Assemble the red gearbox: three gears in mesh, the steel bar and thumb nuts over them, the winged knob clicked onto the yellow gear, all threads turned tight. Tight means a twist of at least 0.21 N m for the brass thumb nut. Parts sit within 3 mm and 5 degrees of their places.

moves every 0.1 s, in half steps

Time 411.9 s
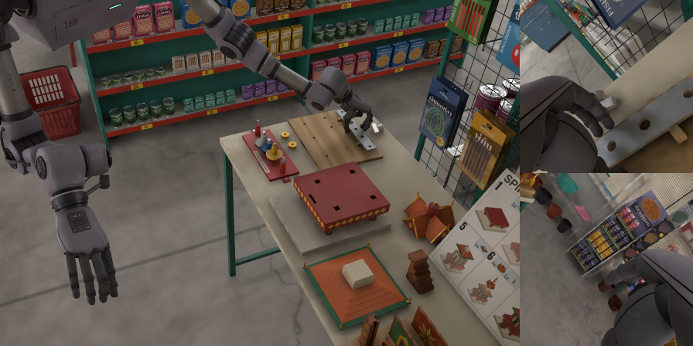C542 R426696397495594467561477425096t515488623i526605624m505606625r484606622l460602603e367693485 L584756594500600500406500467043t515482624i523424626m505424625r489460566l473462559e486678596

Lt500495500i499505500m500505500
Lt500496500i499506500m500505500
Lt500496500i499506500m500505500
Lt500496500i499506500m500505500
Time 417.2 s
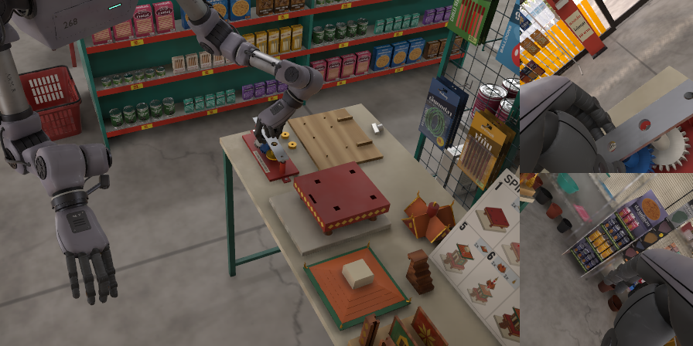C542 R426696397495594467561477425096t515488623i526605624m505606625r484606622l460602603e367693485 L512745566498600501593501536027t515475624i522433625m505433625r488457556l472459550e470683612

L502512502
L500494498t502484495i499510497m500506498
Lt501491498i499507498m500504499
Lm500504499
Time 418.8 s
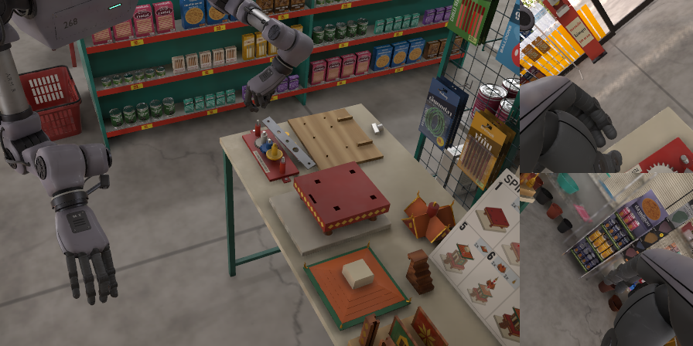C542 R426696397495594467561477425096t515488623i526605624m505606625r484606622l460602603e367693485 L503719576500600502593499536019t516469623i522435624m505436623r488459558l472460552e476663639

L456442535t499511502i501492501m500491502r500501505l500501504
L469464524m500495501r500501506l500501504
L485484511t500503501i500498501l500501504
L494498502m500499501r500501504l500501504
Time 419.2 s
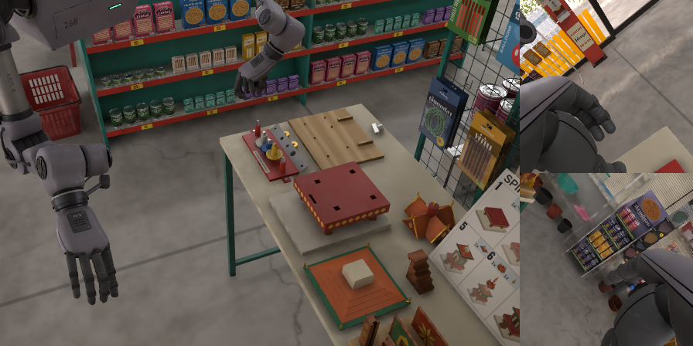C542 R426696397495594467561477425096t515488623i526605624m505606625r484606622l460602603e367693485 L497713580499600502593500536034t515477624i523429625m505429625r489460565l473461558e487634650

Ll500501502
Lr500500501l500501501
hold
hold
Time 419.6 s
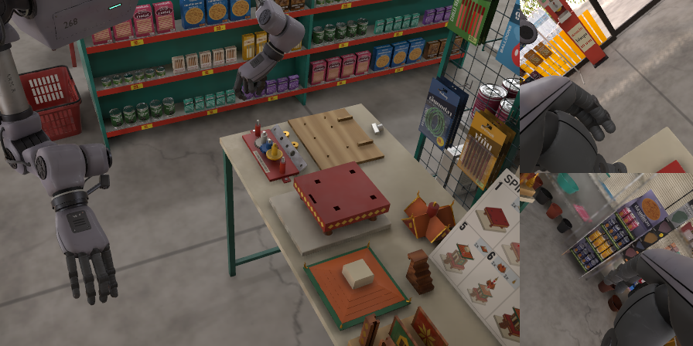C542 R426696397495594467561477425096t515488623i526605624m505606625r484606622l460602603e367693485 L497713580499600502593501536034t515478624i523428626m505429625r489460566l473462559e487634650

L500502500
hold
hold
hold
L500498500500498502500t500496500i500505500m500504500
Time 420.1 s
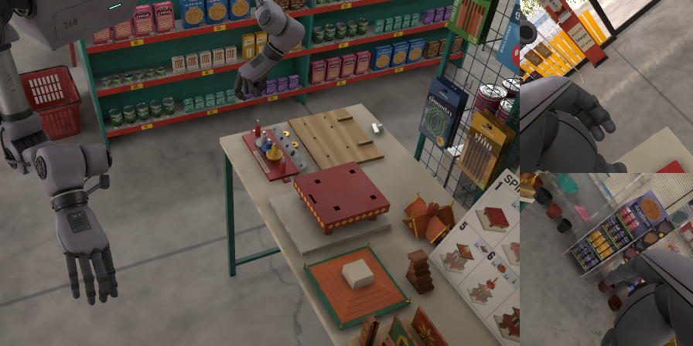C542 R426696397495594467561477425096t515488623i526605624m505606625r484606622l460602603e367693485 L497713580499600502593501536034t515478624i523428626m505429625r489460566l473462559e486635650

L502496500500496502500t500495500i499507500m500505500
L504496502t500495500i499507500m500505500
L504498502502496500500t500496500m500505500
L504500502502494502500t500499499i500503499m500501499
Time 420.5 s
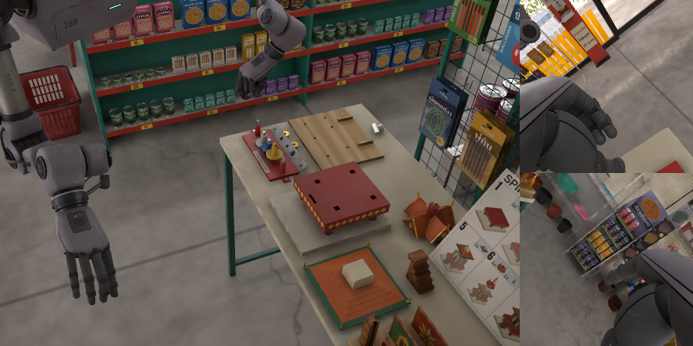C542 R426696397495594467561477425096t515488623i526605624m505606625r484606622l460602603e367693485 L498712580498600502592501538022t515472624i522436626m505435625r489460566l473462559e487632650

L510502499502488504500t500491498i500505498m500505498r500500499l500500499
L522512501506470506500t500498500i500500499m500501500r500499500l500500501
L532522502513450509500t500495499i500502499m500503499r500500499l500500499
L534528504517438511500t501490497i500505499m500505498r500500497l500500498
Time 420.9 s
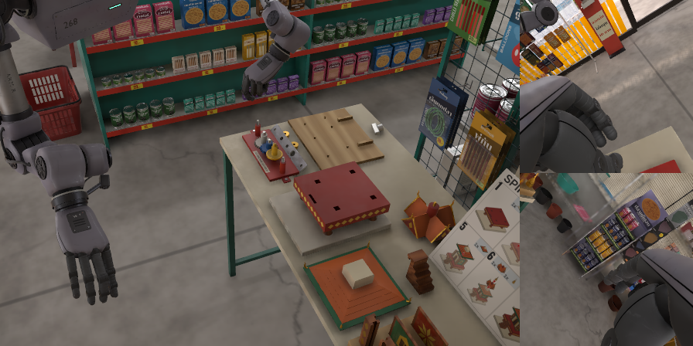C542 R426696397495594467561477425096t515488623i526605624m505606625r484606622l460602603e367693485 L502715580493600506583503556015t515468624i522438624m505438625r489460566l473462559e486635650

L534528504517434511500t502482494i499509498m500509497r500500497
L532528504519434509500t501486495r500500497l500500497
L530526502518436505500t499511504i501493502m500494503r500500503l500500502
L526526500518436503500
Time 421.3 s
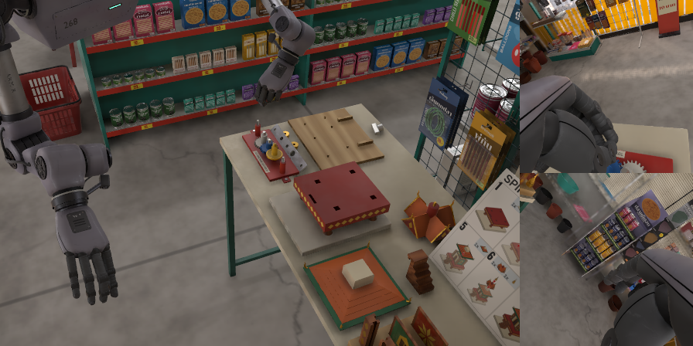C542 R426696397495594467561477425096t515488623i526605624m505606625r484606622l460602603e367693485 L508720581481597513548497588000t516457620i521443624m505444623r489460563l473463557e485637650

L524526502518434503500t499513504
L524524502518434503500
L524524502518434503500
L522524503520434501500
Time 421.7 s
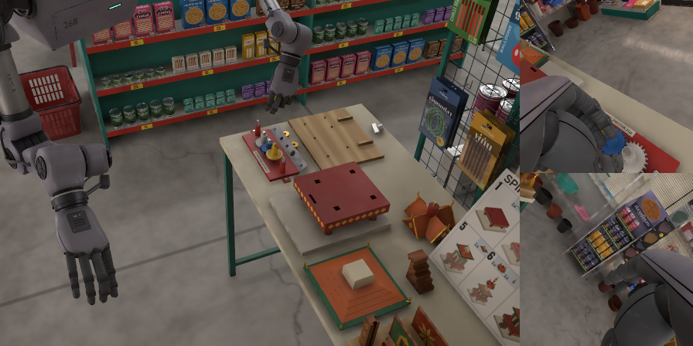C542 R426696397495594467561477425096t515488623i526605624m505606625r484606622l460602603e367693485 L513725582472595515502485599018t515469624i522437625m505437625r489460566l473462559e484635652

L520524503520436501500
L520524503518434501500
L522526503518434499500
L522526505518434499500
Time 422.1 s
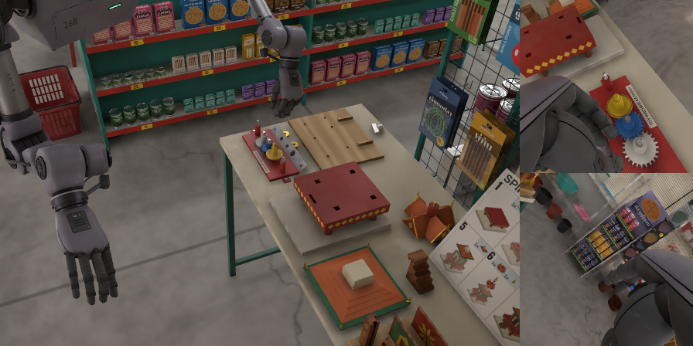C542 R426696397495594467561477425096t515488623i526605624m505606625r484606622l460602603e367693485 L517730583464593513458472587018t515469624i522437625m505437625r489460566l473462559e478641653

L522526503520432501500
L520526505518434501500
L522528503518434501500
L522528505518432503500
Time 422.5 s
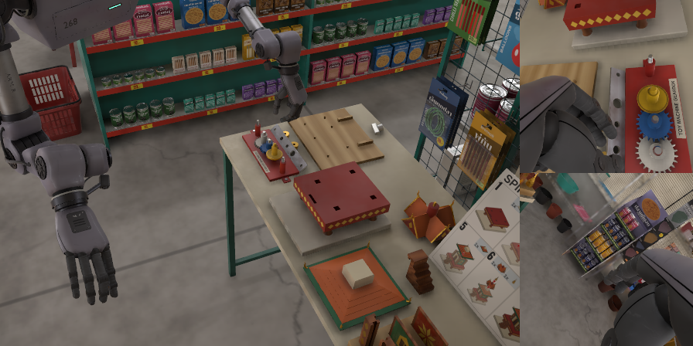C542 R426696397495594467561477425096t515488623i526605624m505606625r484606622l460602603e367693485 L521736583459591506424463554018t515469624i522437625m505437625r489460566l473462559e468656650

L522530505518430505500
L522530505516432505500
L522534507514432507500
L522538507515434509500
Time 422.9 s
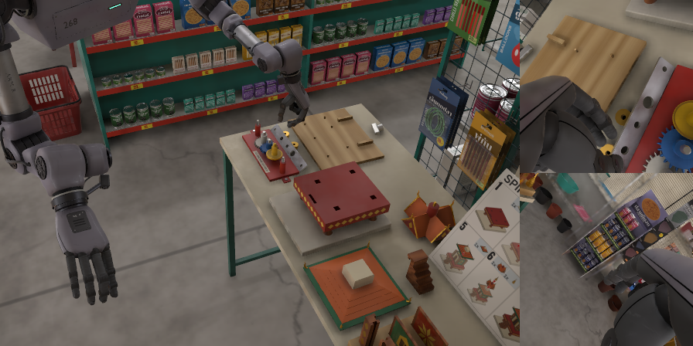C542 R426696397495594467561477425096t515488623i526605624m505606625r484606622l460602603e367693485 L526742584455589494411455508018t515469624i522437625m505437625r489460566l473462559e462670640

L522542505513436509500
L518538501511446509500
L510532501508460507500
L504522502504476504500
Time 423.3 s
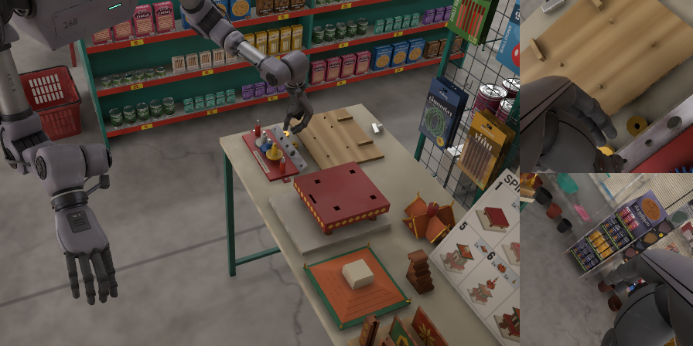C542 R426696397495594467561477425096t515488623i526605624m505606625r484606622l460602603e367693485 L529750584454587482418450470018t515469624i522437625m505437625r489460566l473462559e462679628

L500510500502490502500
L498504500
hold
hold
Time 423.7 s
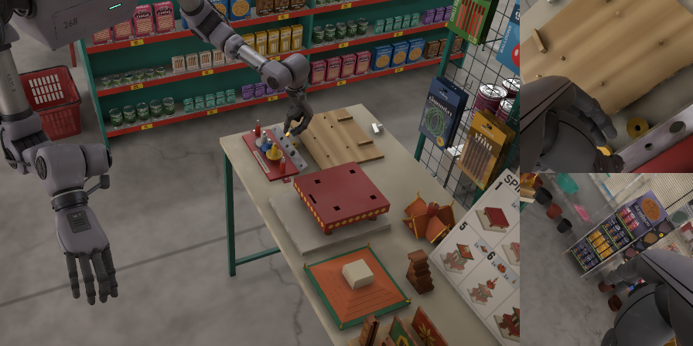C542 R426696397495594467561477425096t515488623i526605624m505606625r484606622l460602603e367693485 L529751584454587481420450466018t515469624i522437625m505437625r489460566l473462559e461680626

hold
L500502500
L498506496
L496508494
L496508494
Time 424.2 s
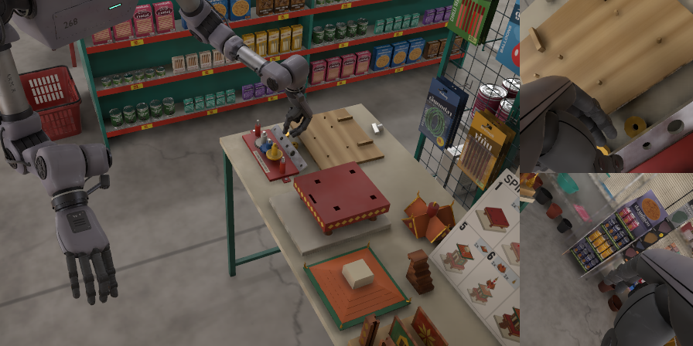C542 R426696397495594467561477425096t515488623i526605624m505606625r484606622l460602603e367693485 L529752583454586481420450466018t515469624i522437625m505437625r489460566l473462559e461681625

L496508494
L496510496
L494512496
L494510498
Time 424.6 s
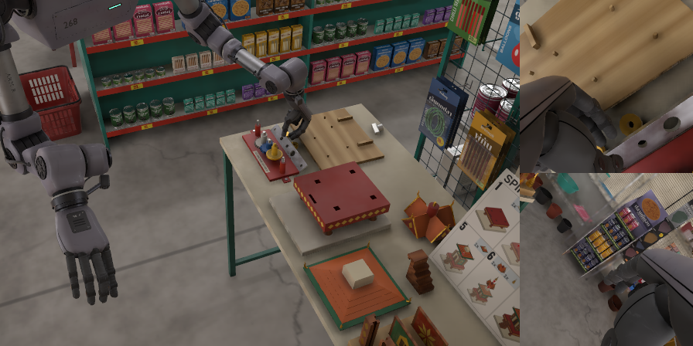C542 R426696397495594467561477425096t515488623i526605624m505606625r484606622l460602603e367693485 L528754582454586481420450466018t515469624i522437625m505437625r489460566l473462559e460682624

L496510496
L496510496
L496510496
L494510498
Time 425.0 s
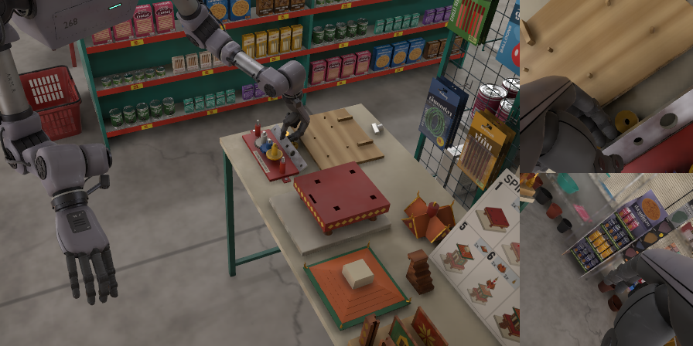C542 R426696397495594467561477425096t515488623i526605624m505606625r484606622l460602603e367693485 L527756582454587481420450466018t515469624i522437625m505437625r489460566l473462559e458683622

L494510498
hold
hold
hold
Lt500497500i500502500m500502500
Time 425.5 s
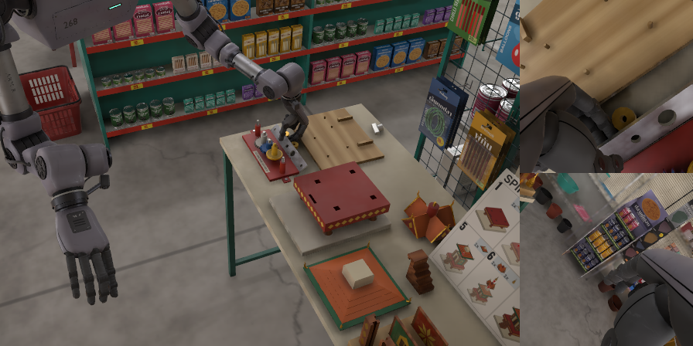C542 R426696397495594467561477425096t515488623i526605624m505606625r484606622l460602603e367693485 L526758582454587481420450466018t515469624i522437625m505437625r489460566l473462559e458683622

Lt500494500i500505500m500505500
Lm500505500
Lt500495500i500505500m500506500
Lt500496500i500505500m500506500
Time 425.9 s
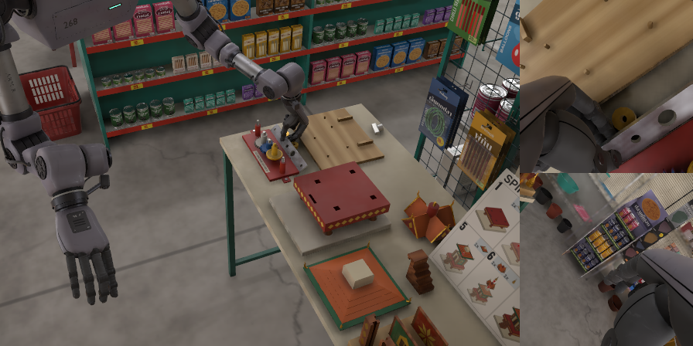C542 R426696397495594467561477425096t515488623i526605624m505606625r484606622l460602603e367693485 L526758582454587481420450466007t515464624i521442625m505442626r489460566l473462559e458683622

Lt500496500i500505500m500506500
Lt500496500i500501500m500501499
Lt501491497i500505498m500506497r500500499
Lt503476489i499512495m500513493r500500497l500500498
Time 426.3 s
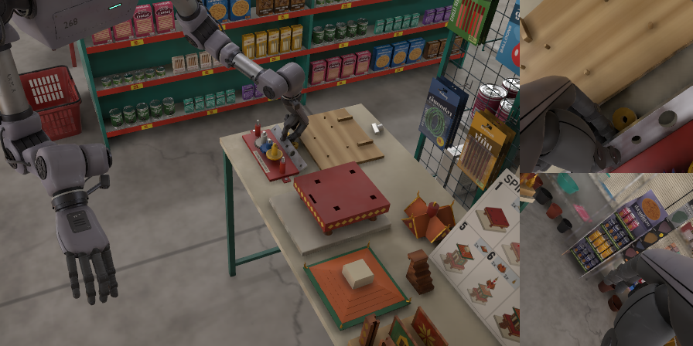C542 R426696397495594467561477425096t515488623i526605624m505606625r484606622l460602603e367693485 L526758582454587481420450466003t515461625i521443626m505444626r489460566l473462559e458683622

Lt505464479i498520490m500520488
Lt506463478i498521490m500521488r500500497l500500497
L502498500i498521490r500500497
L502496502m500521487l500500498
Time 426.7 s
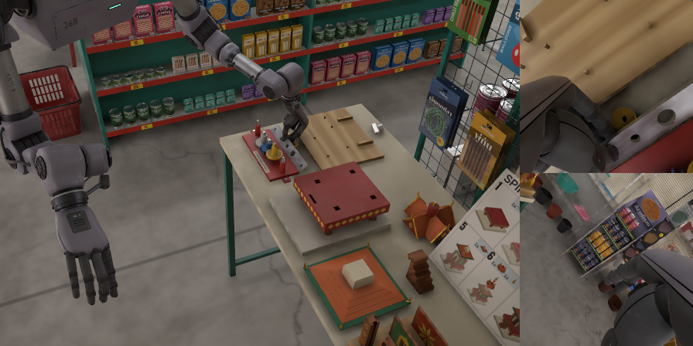C542 R426696397495594467561477425096t515488623i526605624m505606625r484606622l460602603e367693485 L526758581454586481420450466000t514458623i521445625m505445626r489460562l473462556e458683622

L504490502r500500497l500500498
L504482502l500500498
L508474503r500499497l500499498
L510466503
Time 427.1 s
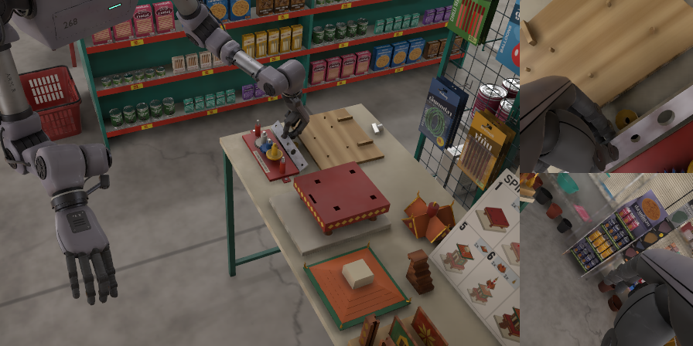C542 R426696397495594467561477425096t515488623i526605624m505606625r484606622l460602603e367693485 L527754582454587481420450466000t514458623i521445625m505445625r489459559l473462554e459682624

L512460505i498522489r500499498l500499498
L512462505
L508470503m500518490r500499498l500499498
L504480502
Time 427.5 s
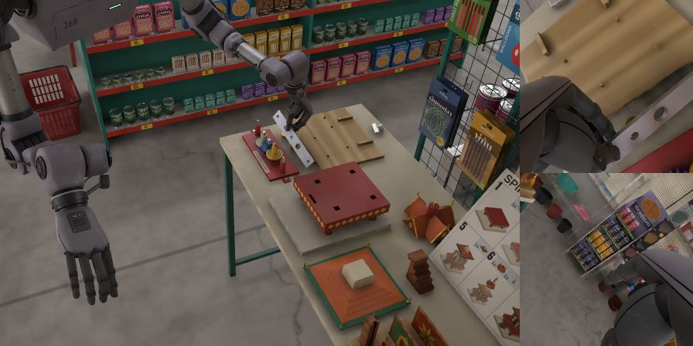C542 R426696397495594467561477425096t515488623i526605624m505606625r484606622l460602603e367693485 L529747583454587481420450466000t516459624i521444625m505447624r488458557l473461552e462679628

L502490500
hold
L502498500
hold
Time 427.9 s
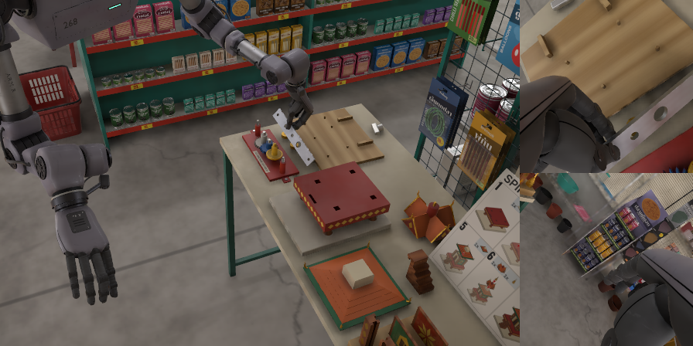C542 R426696397495594467561477425096t515488623i526605624m505606625r484606622l460602603e367693485 L529746583454587481420450466000t516459624i521444625m505447624r488458556l472461551e462678628

L502498500498500498500
L504496502496502496500
L508494503495504492500
L512492507495508488500
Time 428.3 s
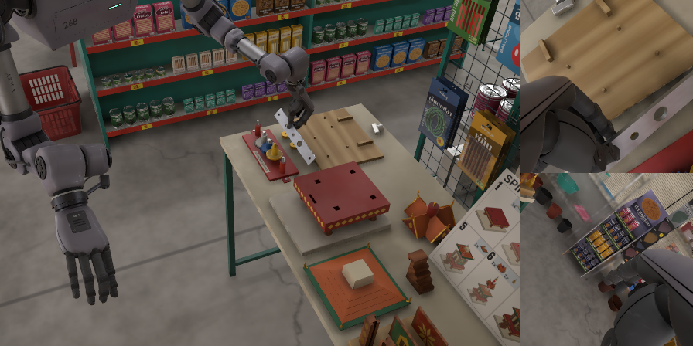C542 R426696397495594467561477425096t515488623i526605624m505606625r484606622l460602603e367693485 L530746583457588480418452469000t516459624i521444625m505447624r488458556l472461551e462677630

L516490507493510486500i498523489m500516491r500499500l500499500
L519488509491512483500
L523486511489512483500
L535488518491512483500
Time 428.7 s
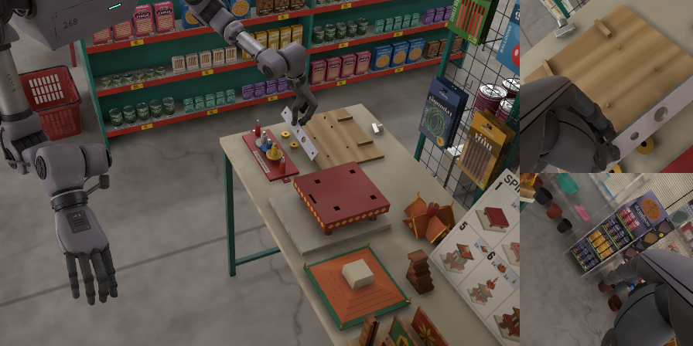C542 R426696397495594467561477425096t515488623i526605624m505606625r484606622l460602603e367693485 L535744585465591478411460479000t516459624i521444626m505447624r488457556l472460551e462672637

L551490521491510485500
L568494526493508488500
L576498529495506492500
L580500529498504494500
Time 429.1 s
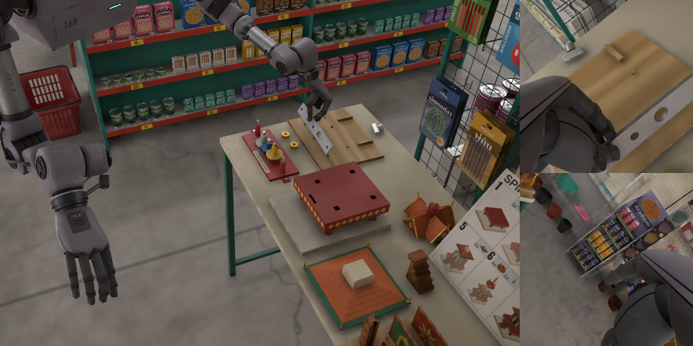C542 R426696397495594467561477425096t515488623i526605624m505606625r484606622l460602603e367693485 L549743591470592476407466486000t516459624i521444626m505447624r488457556l472460551e469668638

L578500529498502494500
L578498529
L580500531498502496500
L580504529t504463478i498523488m500515492
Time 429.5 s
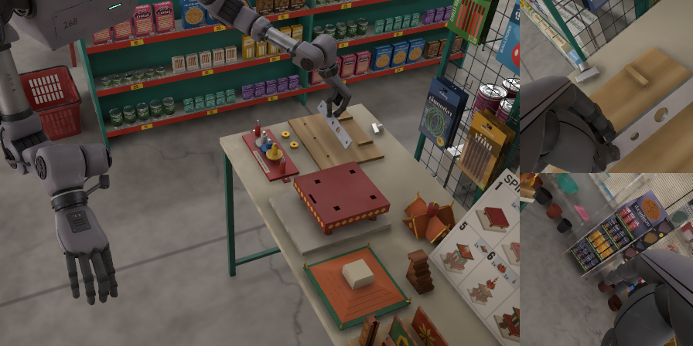C542 R426696397495594467561477425096t515488623i526605624m505606625r484606622l460602603e367693485 L565743597472593475406468488000t516459624i521444626m505447624r488457556l472460551e478669630

L574508529500500496500
L566510526
L554510523
L541508517
